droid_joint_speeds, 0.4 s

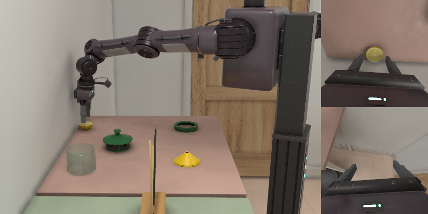R joints 92 134 -78 130 -58 15 -124, 345 -484 1100, 67 11 -73, 48 -81 32, 110. L joints 87 -5 -129 17 -71 33 142, 680 149 905, 7 3 -100, -38 92 0, 67. Torso joints 754. Base. Camera -256 1426 1406, 41 -87 -28, -91 -42 0

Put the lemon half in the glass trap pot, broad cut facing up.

[0.00, 0.00, 0.00, -0.01, 0.00, 0.00, -0.01, 0.00, -0.11, -0.07, -0.31, -0.06, 0.21, 0.23, 0.19, 0.43, 0.000, 0.000, 0.000, 0.000]
